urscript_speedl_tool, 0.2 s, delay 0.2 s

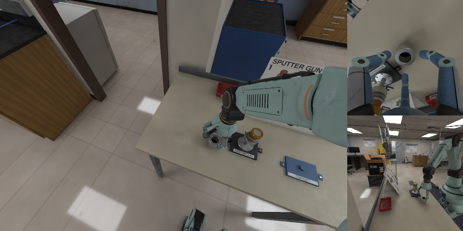R 187 558 266, 0 100 0, -7 0 100, 70, tips 0 -43 146, 37 21 147, -37 21 146. Base. Camera 638, 0 83 56, 100 0 0

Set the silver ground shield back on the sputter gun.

speedl(in_tool([-0.002, 0.001, 0.085, 0.00, 0.00, 0.00]), a=5)
rq_move(129)
set_thumb([0.000, 0.000, 0.000])
set_index([0.000, 0.000, 0.000])
set_middle([0.000, 0.000, 0.000])
set_base([0.000, 0.000, 0.00])
